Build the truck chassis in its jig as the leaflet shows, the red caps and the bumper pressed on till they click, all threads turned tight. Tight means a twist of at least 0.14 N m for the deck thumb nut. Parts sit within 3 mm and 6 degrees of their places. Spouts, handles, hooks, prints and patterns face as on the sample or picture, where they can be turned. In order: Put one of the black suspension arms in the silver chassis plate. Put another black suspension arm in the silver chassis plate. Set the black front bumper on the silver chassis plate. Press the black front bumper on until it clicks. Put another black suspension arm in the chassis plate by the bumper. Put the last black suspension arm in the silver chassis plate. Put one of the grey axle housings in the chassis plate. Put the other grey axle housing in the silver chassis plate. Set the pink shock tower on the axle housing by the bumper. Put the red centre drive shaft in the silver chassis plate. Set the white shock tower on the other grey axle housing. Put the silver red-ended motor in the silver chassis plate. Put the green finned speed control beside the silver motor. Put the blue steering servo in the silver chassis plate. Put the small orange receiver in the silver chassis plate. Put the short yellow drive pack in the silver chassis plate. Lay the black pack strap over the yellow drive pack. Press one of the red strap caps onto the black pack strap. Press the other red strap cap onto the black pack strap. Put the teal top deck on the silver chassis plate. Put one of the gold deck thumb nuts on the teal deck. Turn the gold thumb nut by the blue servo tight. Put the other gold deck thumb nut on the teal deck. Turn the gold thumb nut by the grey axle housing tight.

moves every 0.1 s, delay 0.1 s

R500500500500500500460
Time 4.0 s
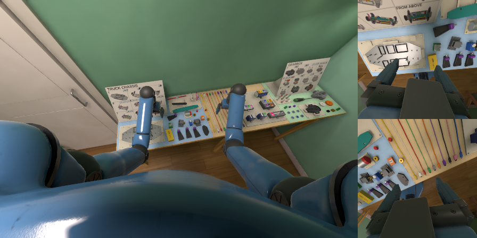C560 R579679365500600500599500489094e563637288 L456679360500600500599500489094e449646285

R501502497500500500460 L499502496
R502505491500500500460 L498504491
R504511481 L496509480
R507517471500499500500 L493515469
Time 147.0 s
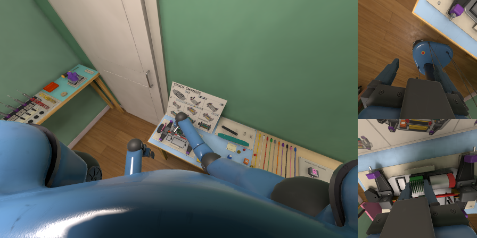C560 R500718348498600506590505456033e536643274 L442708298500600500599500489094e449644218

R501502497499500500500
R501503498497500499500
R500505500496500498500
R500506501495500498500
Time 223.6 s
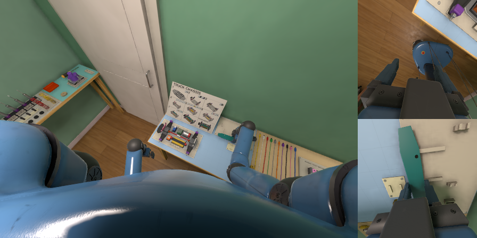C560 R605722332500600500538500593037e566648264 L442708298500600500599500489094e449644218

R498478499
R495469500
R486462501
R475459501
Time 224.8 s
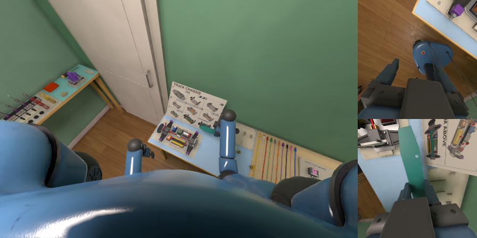C560 R561695334501600500540499592037e554650256 L442708298500600500599500489094e449644218

R438500504500501500500
R438500504500501500500
R438501504500501501500
R439501503500501501500
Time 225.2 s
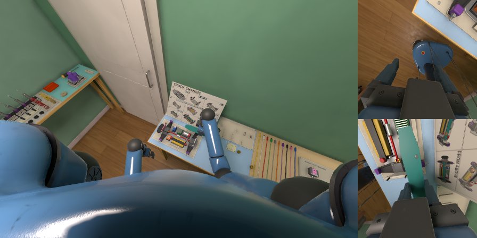C560 R534695336501600500542499591037e549650259 L442708298500600500599500489094e449644218

R442500503500502501500
R446502503
R455509503
R466516502
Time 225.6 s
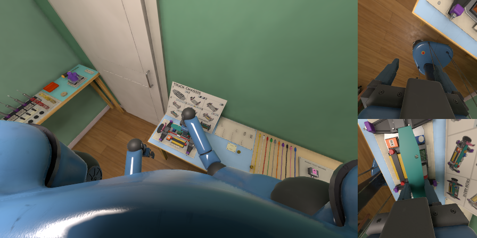C560 R509695337501600500544500590037e542647265 L442708298500600500599500489094e449644218

R480523501
R490527501
R497521500
R499512500
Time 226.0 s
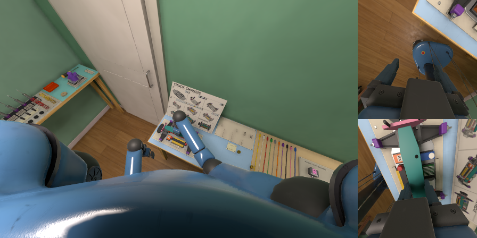C560 R499705338500600500544500590037e538646268 L442708298500600500599500489094e449644218

R500506500500501500500
R500503500
R500501500
hold
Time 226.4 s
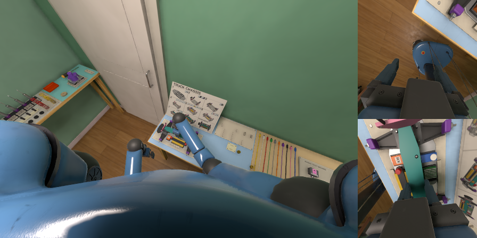C560 R498709338500600500545500589037e537646268 L442708298500600500599500489094e449644218

hold
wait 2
R500500499
R500502499
R500503500
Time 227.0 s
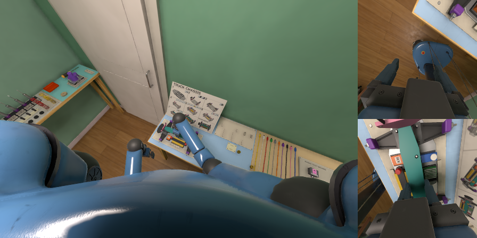C560 R498709338500600500545500589037e537646268 L442708298500600500599500489094e449644218

R500504500
R500504500
R500504500
R500504500
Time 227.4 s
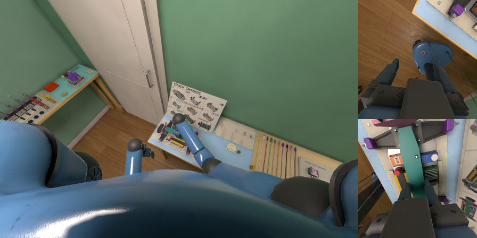C560 R498711338500600500545500589037e537646268 L442708298500600500599500489094e449644218

R500505500
R500505500
R500504500
R500503500
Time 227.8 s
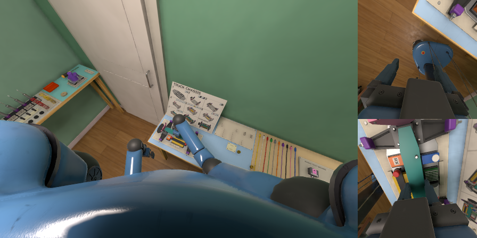C560 R498713338500600500545500589037e537646269 L442708298500600500599500489094e449644218

hold
hold
hold
hold
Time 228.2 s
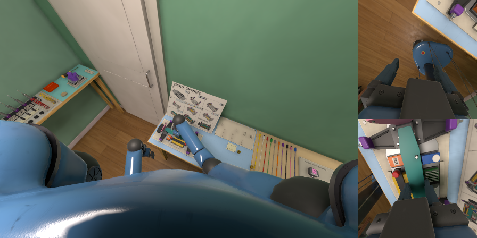C560 R498714338500600500545500589037e537646269 L442708298500600500599500489094e449644218

R500500500500500500510
R500500500500500500509
hold
hold
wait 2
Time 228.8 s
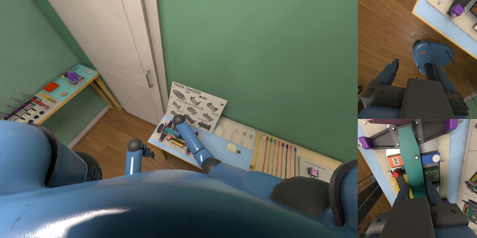C560 R498714338500600500545500589046e537646269 L442708298500600500599500489094e449644218

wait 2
R500494500
R501487500
R505477498500502500500
R512470496500505500490
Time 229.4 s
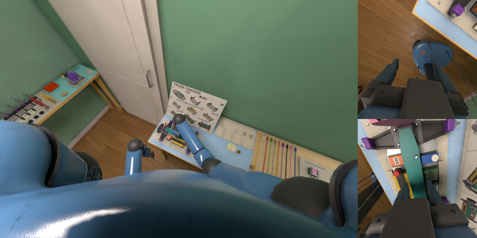C560 R498711338500600500545500589046e537646268 L442708298500600500599500489094e449644218

R525471493500510500500
R537477490500515500500
R549486488500519500500
R558495485500523500500
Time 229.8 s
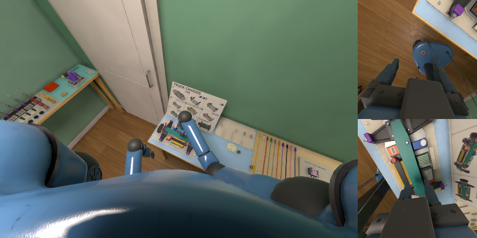C560 R509699335500600500557500582036e543648263 L442708298500600500599500489094e449644218

R562499484500525500500
R562500484499525499500
R562501484499525499500
R562501483500525499500
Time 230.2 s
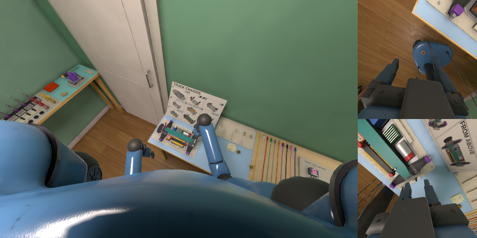C560 R535697328499600500583500556036e551651251 L442708298500600500599500489094e448644218

R563500483500525499500
R563500484500526499500
R563501484500526499500
R563501483500525499500
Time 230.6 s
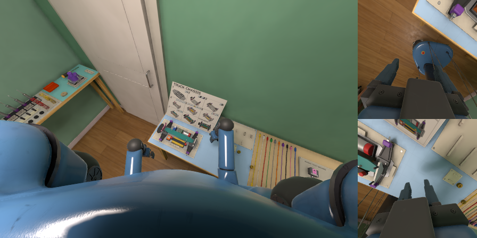C560 R563697321500600500598500521036e553651242 L442708298500600500599500489094e449644218

R562503483499525499500
R562507484499525499500
R559516485500523499500
R554526486500521499500
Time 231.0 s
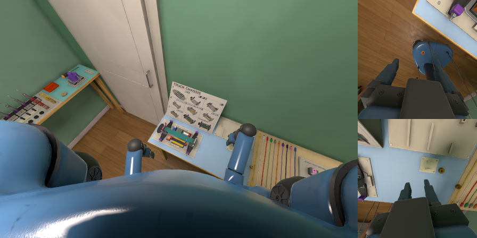C560 R590699314500600500599500483036e554651243 L442708298500600500599500489094e449644218

R542533489500517499500
R530535492500512499500
R516526495500507499500
R507515498500503499500
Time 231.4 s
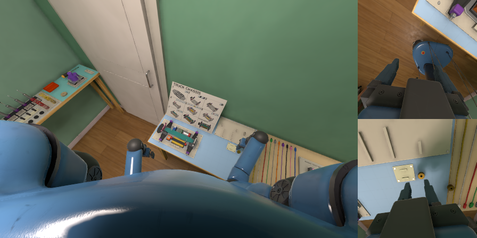C560 R608712309499600500591501458036e557651247 L442708298500600500599500489094e448644218

R502507500
R501503500
hold
hold
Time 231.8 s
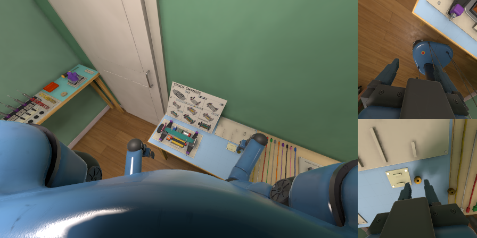C560 R610717308500600500590500456036e558651248 L442708298500600500599500489094e449644218

hold
hold
hold
R500504500
R500508499500501500500
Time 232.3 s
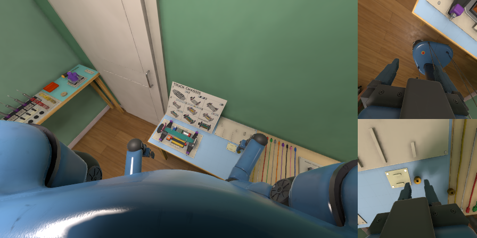C560 R610717308500600500590500456036e558651248 L442708298500600500599500489094e449644218

R500512499
R500515500
R500513500
R500509500
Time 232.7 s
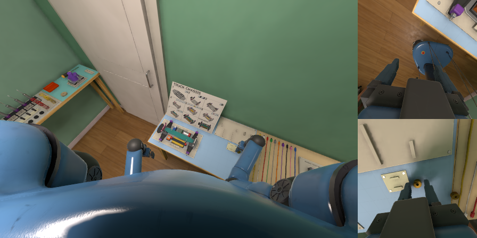C560 R610723308500600500589500455036e559651248 L442708298500600500599500489094e449644218

hold
hold
R500500500500500500464
hold
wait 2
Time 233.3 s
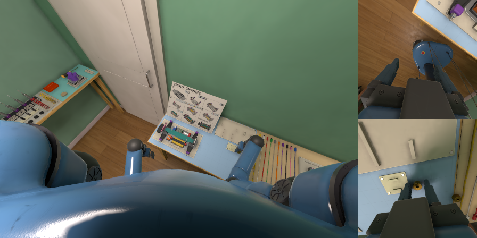C560 R611724308500600500589500455036e559651248 L442708298500600500599500489094e449644218

hold
hold
hold
hold
R500494499
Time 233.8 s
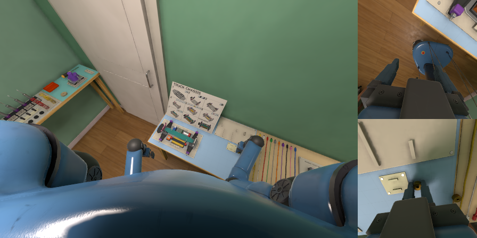C560 R610724308500600500589500455021e559651248 L442708298500600500599500489094e449644218

R500488500
R498478501500498500500
R494469503500494500500
R487464507500487500500
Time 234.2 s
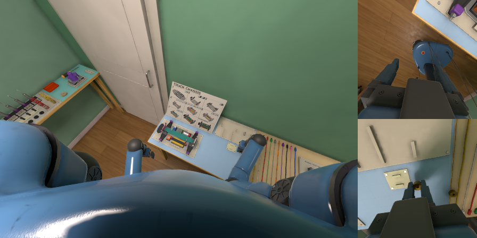C560 R610717308500600500591500458021e558651247 L442708298500600500599500489094e448644218

R479464512499480500500
R470472516499472500500
R463481520500465501500
R458491521500460501500
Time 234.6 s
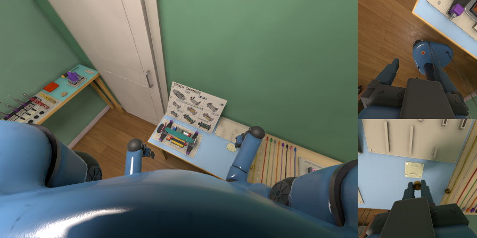C560 R599703314501600500600499493021e556651247 L442708298500600500599500489094e449644218

R456497522500458501500
R455500521500458501500
R455500520500458500500
R455500520500458500500
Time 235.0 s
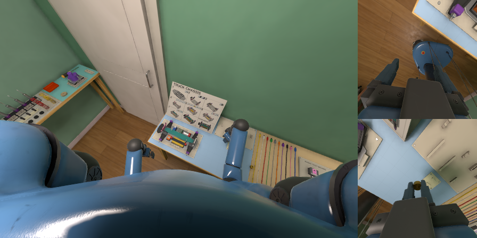C560 R579702324501600500584500554021e555651248 L442708298500600500599500489094e449644218

R454500519500458501500
R453500518500458501500
R453501517501458501500
R453500517501458501500
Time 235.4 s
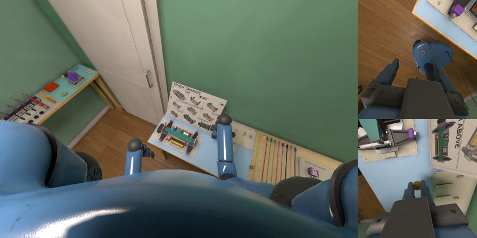C560 R558702332501600500534500594021e554651252 L442708298500600500599500489094e449644218

R453500516500458501500
R453500514500458501500
R452500513500458501500
R451500513500458500500
